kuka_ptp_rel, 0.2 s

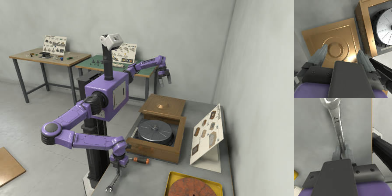R joints 93 105 67 132 -78 -91 149, 318 -400 36, 0 0 -100, -100 6 0, 16. L joints 113 107 93 128 -41 -113 35, 377 407 275, 34 -16 -93, -43 -90 0, 94. Torso joints 740. Base. Camera 689 -1083 941, -27 84 -47, 94 33 3

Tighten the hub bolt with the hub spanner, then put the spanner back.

R: PTP_REL {A1 0.98, A2 0.72, A3 2.90, A4 0.95, A5 4.17, A6 -4.15, A7 1.53}
R: GRIP(0.3)
L: PTP_REL {A1 -0.02, A2 -0.13, A3 -0.01, A4 -0.03, A5 -0.03, A6 0.02, A7 0.08}
